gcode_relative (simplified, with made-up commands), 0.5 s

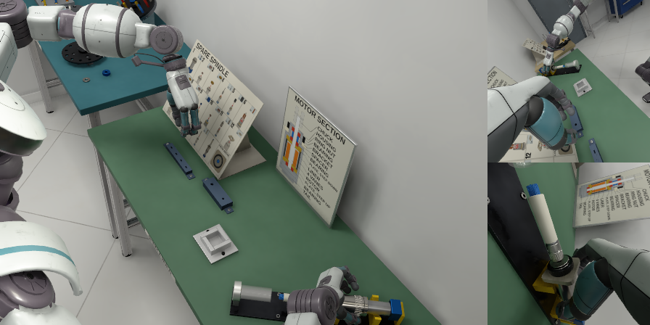R 783 -383 57, 59 -39 -71, 56 83 0, 68, tips 21 14 153, 34 102 155, 10 102 154. L 638 264 220, 0 -1 -100, -4 100 -1, 29, tips 21 -34 154, 34 -82 154, 9 -83 154. Base. Camera 162 -707 1143, 42 57 -70, 84 -54 7

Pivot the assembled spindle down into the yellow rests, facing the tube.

T1 G91 G1 X-8.2 Y4.8 Z82.5 A0.0 B0.0 C0.0 S67.3
T2 G91 G1 X0.0 Y0.0 Z0.0 A0.0 B0.0 C0.0 S28.8
